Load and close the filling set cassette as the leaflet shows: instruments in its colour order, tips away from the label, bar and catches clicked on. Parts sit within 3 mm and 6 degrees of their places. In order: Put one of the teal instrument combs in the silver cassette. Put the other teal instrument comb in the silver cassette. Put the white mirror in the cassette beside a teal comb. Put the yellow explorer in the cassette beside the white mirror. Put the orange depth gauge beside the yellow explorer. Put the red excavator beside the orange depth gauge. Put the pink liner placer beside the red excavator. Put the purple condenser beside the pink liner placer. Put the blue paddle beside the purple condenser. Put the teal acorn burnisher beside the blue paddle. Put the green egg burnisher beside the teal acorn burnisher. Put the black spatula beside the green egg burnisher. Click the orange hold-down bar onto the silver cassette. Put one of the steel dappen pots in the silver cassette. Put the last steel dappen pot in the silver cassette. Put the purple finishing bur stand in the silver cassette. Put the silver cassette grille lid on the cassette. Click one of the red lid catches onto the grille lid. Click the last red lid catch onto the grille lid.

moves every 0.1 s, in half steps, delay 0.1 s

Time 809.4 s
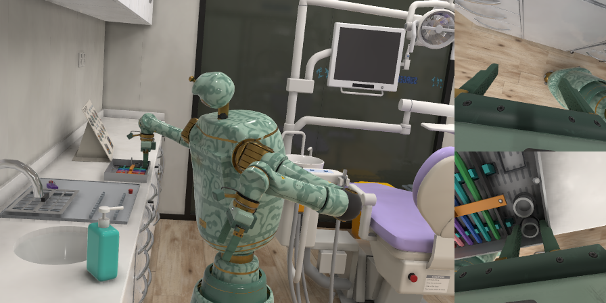C511 R413646843500600499493501600033e478607815 L507632564466594496488500599110e593600587

R491426485502502499500e494452513
R474430457500510500500e487450513
R456452431500516500500e479454508
R447478415500520500500e473466505
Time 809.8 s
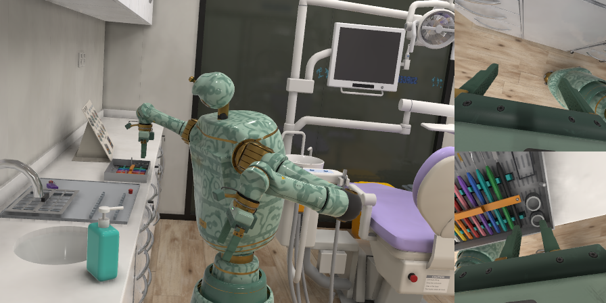C511 R409633837500600500497500600033e477598817 L507632564466594496488500599110e593600587

R444494407499522498500e462474502
R443500406499524498500e451476499
R441500405500524500513e450476498
R441502405498522501500e440478494
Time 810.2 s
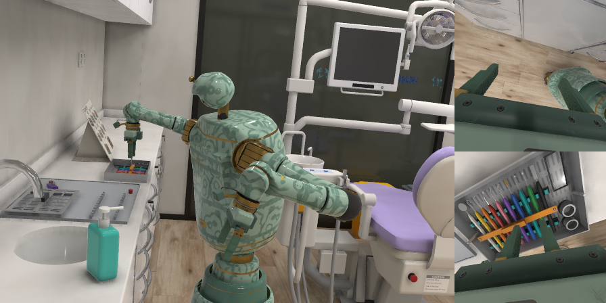C511 R397631818501600501513499599033e469592818 L507632564466594496488500599110e593600587

R443500409498522501500e438480490
R443500409498522501500e435478485
R442500407500522500500e428480481
R441500405500522500500e425484475
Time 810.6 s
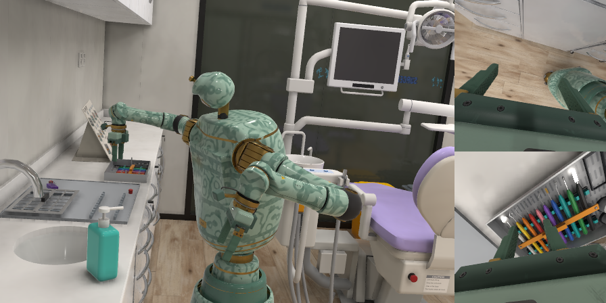C511 R385631799501600500529500596046e456587816 L507632564466594496488500599110e593600587

R442498407499522503500
R443498409499522503500
R440498408498524501500
R440500408500522500500
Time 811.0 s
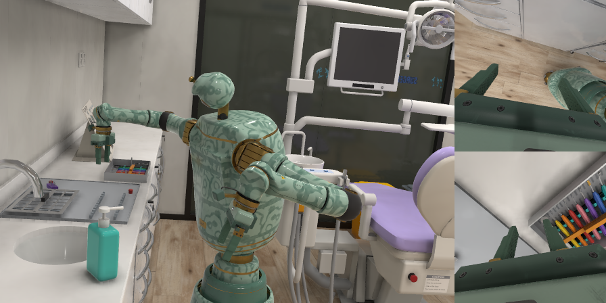C511 R372631779500600500544500590046e440584810 L507632564466594496488500599110e592600587

R443500409500522500500
R442498407499522503500
R441498410499522503500e430482435
R440498408501522502500
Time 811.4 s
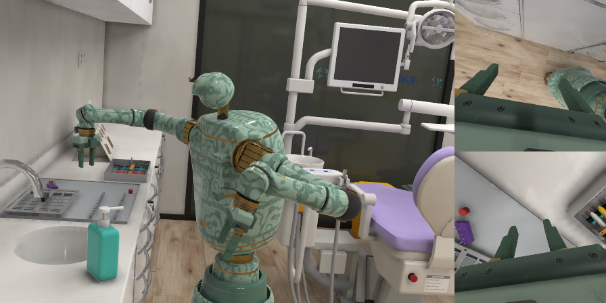C511 R360631759501600500558500581046e423581798 L507632564466594496488500599110e592600587

R440496408501522502500
R442500407499522503500
R442500411499522503500
R440500408499522503500
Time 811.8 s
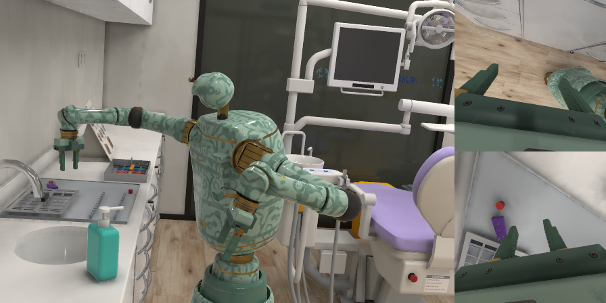C511 R348631740501600500571499571046e410578781 L507632564466594496488500599110e592600587

R449510423501520502500
R466530448501514502500
R484534477499506503500
R492518495
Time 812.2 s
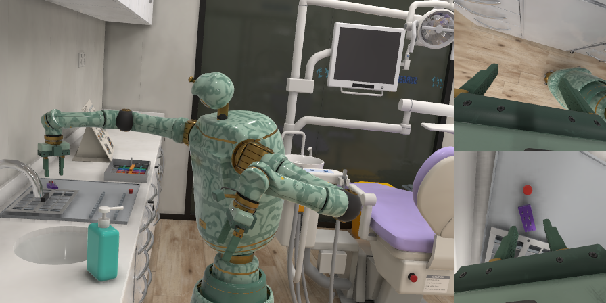C511 R339635725501600500579499561046e401579762 L507632564466594496488500599110e592600587

hold
hold
hold
R500518500
R502538499
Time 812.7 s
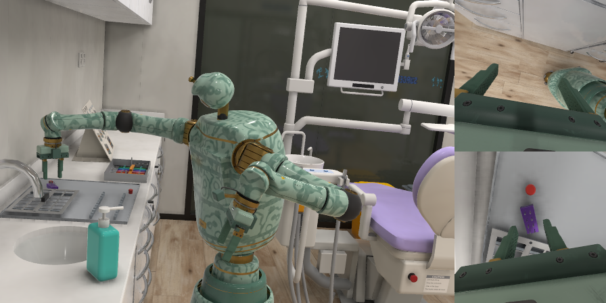C511 R338637725500600500579500561046e401580761 L507632564466594496488500599110e593600587

R502542499500502500500
R501532502
R501518502
hold
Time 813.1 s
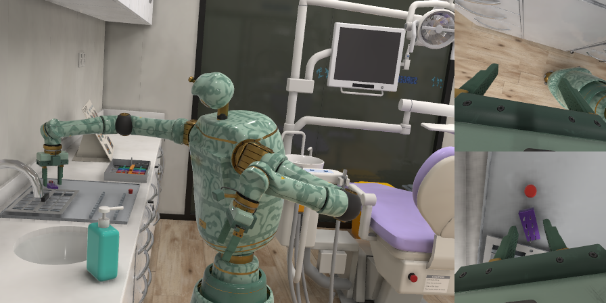C511 R338644725500600500580500561046e401584761 L507632564466594496488500599110e592600587

hold
R500500500500500500460
R501500502500500500460
R503500501500500500471
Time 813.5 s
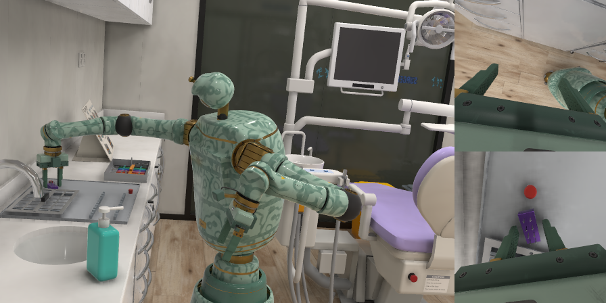C511 R338645725500600500580500560029e401584761 L507632564466594496488500599110e592600587

hold
R500494500
R500462500
R501430506500498500500
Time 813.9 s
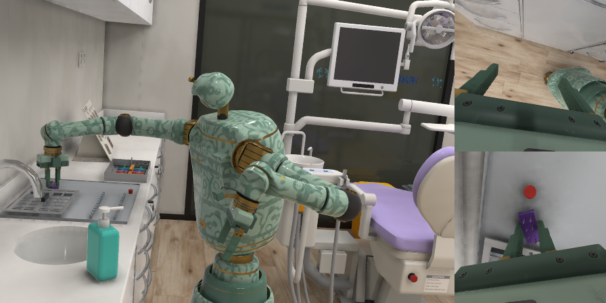C511 R338645725500600500580500560025e401584761 L507632564466594496488500599110e592600587

R511418531500492500500
R522430557500486500500
R532460581500480500500
R538486594499476498500
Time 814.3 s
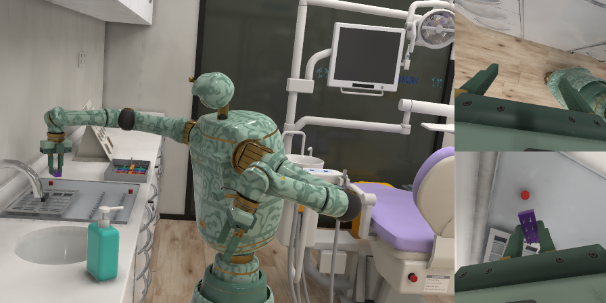C511 R341631731499600500576501565025e403578768 L507632564466594496488500599110e592600587

R541498604501474497500
R541500604501476497500
R540500602499476498500
R540500602499474498500
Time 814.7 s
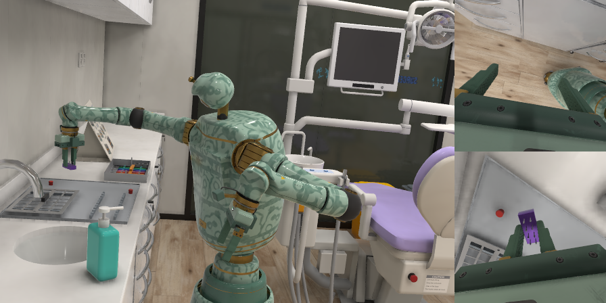C511 R348629751500600500564500577025e412579786 L507632564466594496488500599110e592600587

R539500603500474500500
R540500605502474499500
R541500604502476499500
R540498602500476500500
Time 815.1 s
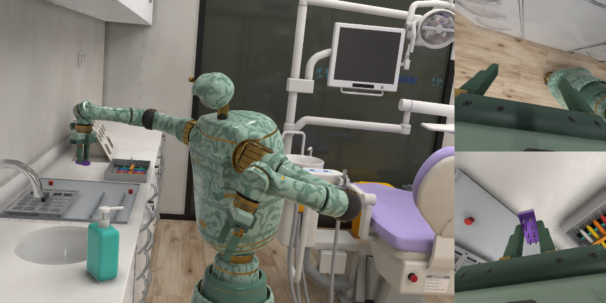C511 R357629773500600500548500588025e424581799 L507632564466594496488500599110e592600587

R540498602500474500500
R540498602500474500500
R539500600502476499500
R539500600502476499500
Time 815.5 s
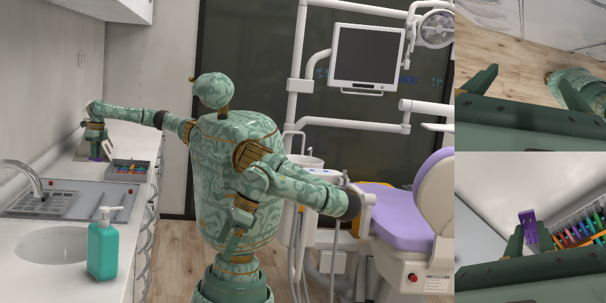C511 R365629794499600499531501595025e436583808 L507632564466594496488500599110e593600587

R539498603500476500500
R538498601500476500500
R540498602500474500500e532512514 Le498500501
R539500600502474499500e526514512
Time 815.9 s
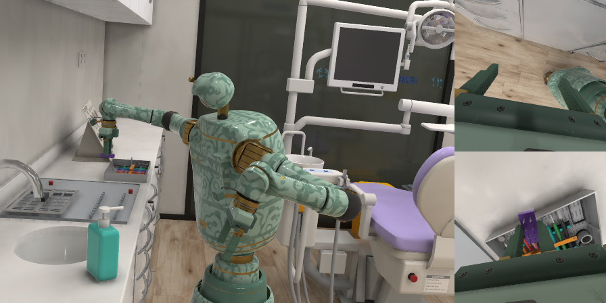C511 R373629816500600499514501599025e445584812 L507632564466594496488500599110e592600587

R538506598502474499500e519512508
R535516593502476499500
R525532564503484501500
R512542532
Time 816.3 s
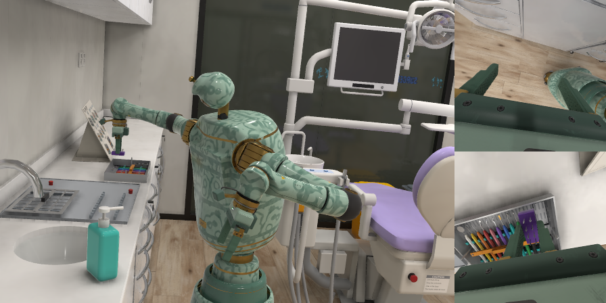C511 R382631836501600499495501600025e449586814 L507632564466594496488500599110e593600587

R504530511
hold
hold
R500498500
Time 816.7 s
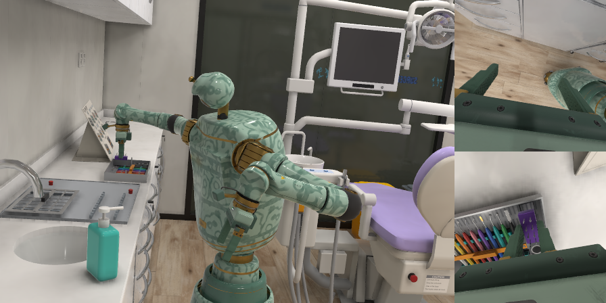C511 R383637841500600500492500600025e450587814 L507632564466594496488500599110e593600587

R500502500
R499514498499500503500
R499528498498500504500
R502536499
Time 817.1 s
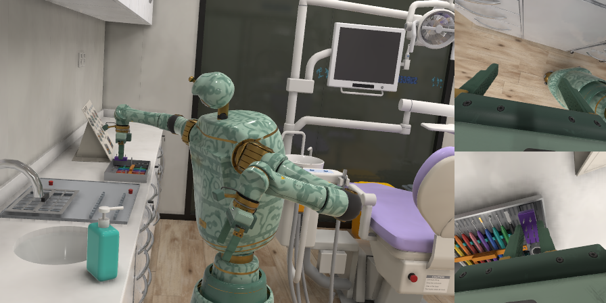C511 R383639840499600500492500600025e451587815 L507632564466594496488500599110e593600587

R502534499
R500524500
R500514500501500502500
R500510500
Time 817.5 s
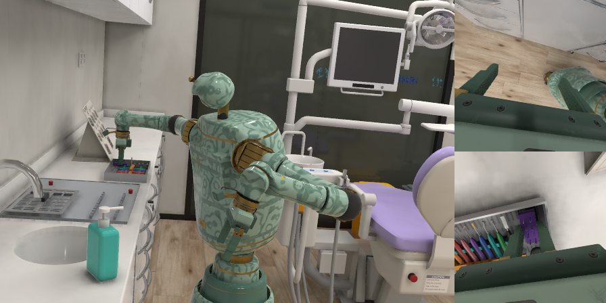C511 R383645840498600499492500600025e451588815 L507632564466594496488500599110e593600587

R502508499
hold
hold
R500502500498500501510
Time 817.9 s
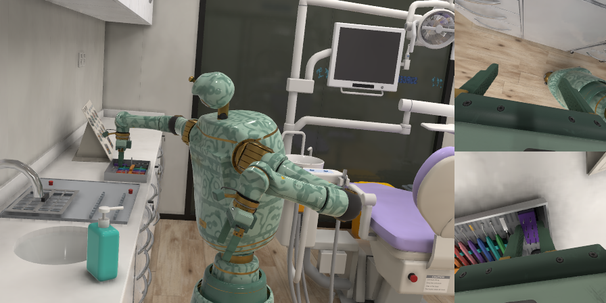C511 R383647840498600500492500600025e452588815 L507632564466594496488500599110e593600587

R500502500498500501505
hold
hold
R502492499
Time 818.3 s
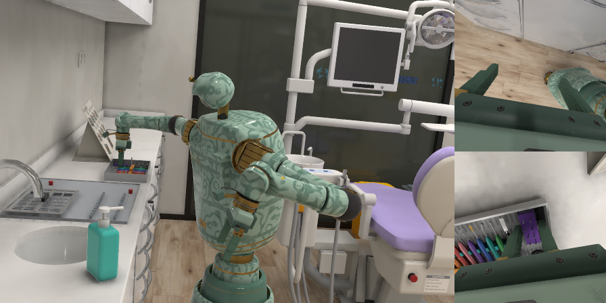C511 R383647840498600499492500600030e452588815 L507632564466594496488500599110e593600587

R502462499
R499430494e498496501
R492424467502492499500e496496498
R485438437502482499500e495496499
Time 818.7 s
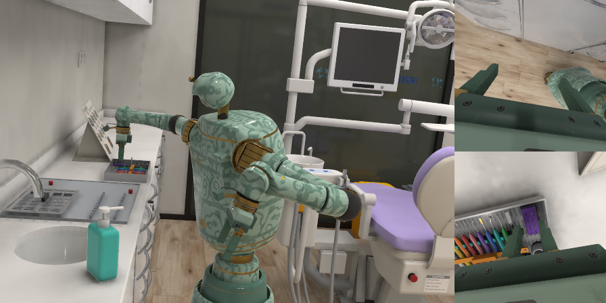C511 R383637839497600499492500600030e452587815 L507632564466594496488500599110e593600587

R480464412499474498500
R479486399499472498500
R477498392499470498500
R477500388499470498500
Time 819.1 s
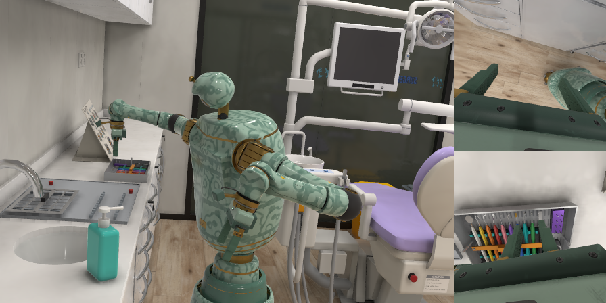C511 R379631821498600500474499597030e451586815 L507632564466594496488500599110e593600587

R477500388499470498500
R476500391500470500503
R476500391498468501500
R477500388497468499500
